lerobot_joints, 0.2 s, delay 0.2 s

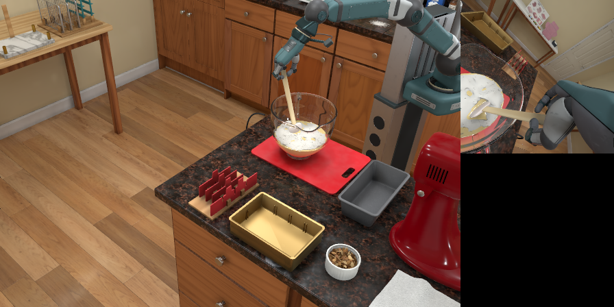R joints 104 43 46 57 -17, -113 -692 1169, -16 8 -98, -1 -100 -8, 8, tips 16 28 108, 18 57 109, 6 45 63. Torso joints 642. Base. Camera 968 -1634 1915, -66 45 -60, 55 83 1
{"j1.pos": 104.4, "j2.pos": 43.4, "j3.pos": 46.4, "j4.pos": 56.6, "j5.pos": -17.1, "grip.pos": 9, "thumb_x.pos": 16.2, "thumb_y.pos": 27.8, "thumb_z.pos": 107.7, "index_x.pos": 18.3, "index_y.pos": 56.7, "index_z.pos": 109.2, "middle_x.pos": 6.2, "middle_y.pos": 45.3, "middle_z.pos": 62.7, "t1.pos": 641.6, "forward.pos": 0.0, "left.pos": 0.0, "turn_left.pos": 0.0}

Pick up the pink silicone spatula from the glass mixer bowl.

{"j1.pos": 105.7, "j2.pos": 49.1, "j3.pos": 37.3, "j4.pos": 64.0, "j5.pos": -10.5, "grip.pos": 0, "thumb_x.pos": 17.1, "thumb_y.pos": 39.7, "thumb_z.pos": 100.5, "index_x.pos": 22.2, "index_y.pos": 39.9, "index_z.pos": 97.8, "middle_x.pos": 6.1, "middle_y.pos": 45.3, "middle_z.pos": 62.6, "t1.pos": 641.3, "forward.pos": -0.1, "left.pos": 0.0, "turn_left.pos": 0.0}
